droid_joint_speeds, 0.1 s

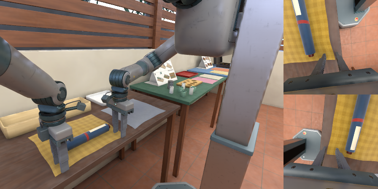R joints 49 -12 -103 90 -131 88 18, 307 209 23, 2 0 -100, 100 0 2, 41. L joints 51 80 -106 120 47 -48 -32, 306 474 24, 3 0 -100, -100 0 -3, 41. Torso joints 879. Base. Camera -155 619 430, 60 -73 -33, -76 -65 4

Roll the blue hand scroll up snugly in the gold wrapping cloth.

[0.00, 0.00, 0.00, -0.02, 0.00, -0.01, -0.01, 0.68, -0.02, -0.02, 0.00, -0.02, -0.01, 0.01, 0.01, 0.68, 0.000, 0.000, 0.000, 0.00]
